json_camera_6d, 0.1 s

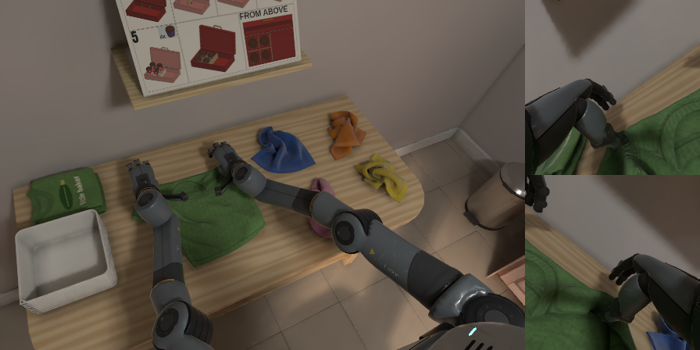R -150 -36 1181, -29 21 93, -39 -92 9, 58, tips 17 9 124, 27 84 125, 6 84 125, -16 85 121. L -364 16 1102, -29 17 94, 36 93 -6, 60, tips 17 -8 123, 27 -84 125, 6 -84 125, -16 -85 121. Base. Camera 1757, 10 -58 -81
{"right": {"position": [-0.150, -0.036, 1.181], "rotation": [-0.872, 0.340, -0.353, -0.392, -0.916, 0.087], "gripper": 0.058, "thumb": [0.017, 0.009, 0.124], "index": [0.027, 0.084, 0.125], "middle": [0.006, 0.084, 0.125], "ring": [-0.016, 0.085, 0.121]}, "left": {"position": [-0.364, 0.016, 1.102], "rotation": [0.885, -0.322, 0.335, 0.360, 0.931, -0.058], "gripper": 0.060, "thumb": [0.017, -0.008, 0.123], "index": [0.027, -0.084, 0.125], "middle": [0.006, -0.084, 0.125], "ring": [-0.016, -0.085, 0.121]}, "base": [0.000, 0.000, 0.000]}

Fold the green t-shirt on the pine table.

{"right": {"position": [-0.150, -0.038, 1.162], "rotation": [-0.868, 0.341, -0.360, -0.396, -0.914, 0.089], "gripper": 0.059, "thumb": [0.017, 0.009, 0.124], "index": [0.027, 0.084, 0.125], "middle": [0.006, 0.084, 0.125], "ring": [-0.016, 0.084, 0.121]}, "left": {"position": [-0.360, 0.016, 1.089], "rotation": [0.888, -0.318, 0.333, 0.362, 0.929, -0.077], "gripper": 0.060, "thumb": [0.017, -0.009, 0.123], "index": [0.027, -0.084, 0.125], "middle": [0.006, -0.084, 0.125], "ring": [-0.016, -0.084, 0.121]}, "base": [0.000, 0.000, 0.000]}
